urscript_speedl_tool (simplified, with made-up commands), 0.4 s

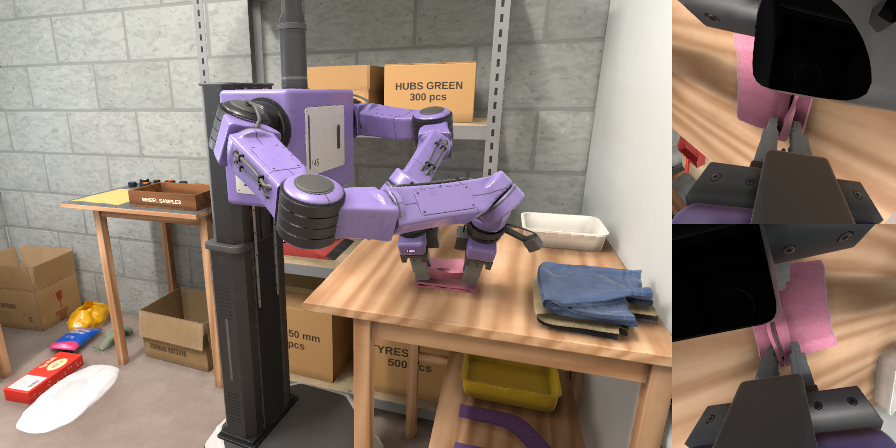R 270 358 873, 0 87 50, 25 -48 84, 20. L 177 357 895, 26 87 41, -25 48 -84, 20. Base. Camera 393, 0 28 96, 100 1 0

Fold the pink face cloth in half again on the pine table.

right: speedl(in_tool([0.004, -0.015, -0.038, 0.34, 0.00, 0.05]), a=5)
right: rq_move(152)
left: speedl(in_tool([0.006, 0.013, -0.037, -0.35, -0.01, -0.05]), a=5)
left: rq_move(151)
set_base([0.000, 0.000, 0.000])
